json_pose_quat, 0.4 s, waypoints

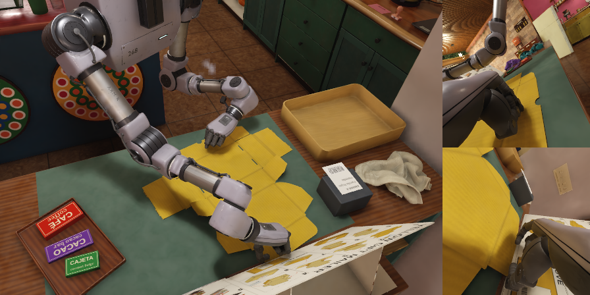R 697 -150 16, 45 -7 -89, 42 90 14, 24, tips 15 20 109, 23 73 110, 5 44 74, -11 40 66, -27 38 60. L 284 50 14, -7 -42 -90, 1 90 -43, 0, tips 21 -44 80, 20 -44 124, 5 -44 74, -11 -40 66, -27 -38 60. Base. Camera 809 -614 888, -40 57 -72, 79 62 5
{"right": {"position": [0.697, -0.150, 0.016], "rotation": [0.235, 0.225, 0.946, 0.017], "gripper": 0.024, "thumb": [0.015, 0.020, 0.109], "index": [0.023, 0.073, 0.110], "middle": [0.005, 0.044, 0.074], "ring": [-0.011, 0.040, 0.066], "little": [-0.027, 0.038, 0.060]}, "left": {"position": [0.284, 0.050, 0.014], "rotation": [0.034, -0.014, -0.975, 0.218], "gripper": 0.000, "thumb": [0.021, -0.044, 0.080], "index": [0.020, -0.044, 0.124], "middle": [0.005, -0.044, 0.074], "ring": [-0.011, -0.040, 0.066], "little": [-0.027, -0.038, 0.060]}, "base": [0.000, 0.000, 0.000]}

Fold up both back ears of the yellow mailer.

{"right": {"position": [0.698, -0.173, 0.011], "rotation": [0.235, 0.254, 0.938, 0.010], "thumb": [0.014, 0.020, 0.109]}, "left": {"position": [0.275, 0.050, -0.004], "rotation": [0.037, -0.013, -0.976, 0.213], "thumb": [0.022, -0.045, 0.081], "index": [0.020, -0.042, 0.123]}}
